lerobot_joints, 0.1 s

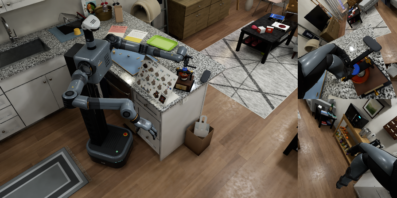R joints 53 93 -53 98 86 -51 20, 628 -446 314, 0 0 -100, 100 7 0, 96, tips 16 -13 122, 29 106 123, 6 107 124, -18 107 121. L joints 55 37 -32 59 20 -104 97, 695 408 236, 0 -4 -100, -8 -100 3, 20, tips 17 -28 124, 25 -65 124, 6 -64 124, -14 -43 56. Torso joints 841. Base. Camera 948 -1251 1494, -24 66 -71, 95 32 -2
{"right_j1.pos": 52.5, "right_j2.pos": 92.7, "right_j3.pos": -52.8, "right_j4.pos": 97.8, "right_j5.pos": 86.1, "right_j6.pos": -50.7, "right_j7.pos": 19.6, "right_grip.pos": 100, "right_thumb_x.pos": 16.5, "right_thumb_y.pos": -12.9, "right_thumb_z.pos": 121.8, "right_index_x.pos": 29.1, "right_index_y.pos": 106.0, "right_index_z.pos": 123.5, "right_middle_x.pos": 5.6, "right_middle_y.pos": 106.8, "right_middle_z.pos": 124.4, "right_ring_x.pos": -18.0, "right_ring_y.pos": 106.9, "right_ring_z.pos": 121.0, "left_j1.pos": 54.7, "left_j2.pos": 37.5, "left_j3.pos": -32.3, "left_j4.pos": 58.9, "left_j5.pos": 19.9, "left_j6.pos": -103.8, "left_j7.pos": 96.7, "left_grip.pos": 20, "left_thumb_x.pos": 17.1, "left_thumb_y.pos": -28.1, "left_thumb_z.pos": 123.5, "left_index_x.pos": 25.1, "left_index_y.pos": -64.6, "left_index_z.pos": 124.1, "left_middle_x.pos": 5.6, "left_middle_y.pos": -63.8, "left_middle_z.pos": 124.3, "left_ring_x.pos": -13.6, "left_ring_y.pos": -43.1, "left_ring_z.pos": 56.1, "t1.pos": 840.7, "forward.pos": 0.0, "left.pos": 0.0, "turn_left.pos": 0.0}

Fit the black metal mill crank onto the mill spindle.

{"right_j1.pos": 52.5, "right_j2.pos": 92.7, "right_j3.pos": -52.8, "right_j4.pos": 97.8, "right_j5.pos": 86.1, "right_j6.pos": -50.7, "right_j7.pos": 19.5, "right_grip.pos": 100, "right_thumb_x.pos": 16.7, "right_thumb_y.pos": -12.4, "right_thumb_z.pos": 122.0, "right_index_x.pos": 29.4, "right_index_y.pos": 106.5, "right_index_z.pos": 123.1, "right_middle_x.pos": 5.6, "right_middle_y.pos": 106.8, "right_middle_z.pos": 124.5, "right_ring_x.pos": -17.6, "right_ring_y.pos": 106.9, "right_ring_z.pos": 121.0, "left_j1.pos": 55.6, "left_j2.pos": 37.1, "left_j3.pos": -32.6, "left_j4.pos": 57.2, "left_j5.pos": 20.5, "left_j6.pos": -104.2, "left_j7.pos": 95.7, "left_grip.pos": 5, "left_thumb_x.pos": 21.0, "left_thumb_y.pos": -62.9, "left_thumb_z.pos": 109.5, "left_index_x.pos": 24.2, "left_index_y.pos": -48.1, "left_index_z.pos": 118.3, "left_middle_x.pos": 5.6, "left_middle_y.pos": -46.5, "left_middle_z.pos": 116.3, "left_ring_x.pos": -13.5, "left_ring_y.pos": -43.2, "left_ring_z.pos": 56.0, "t1.pos": 840.7, "forward.pos": 0.0, "left.pos": 0.0, "turn_left.pos": 0.0}
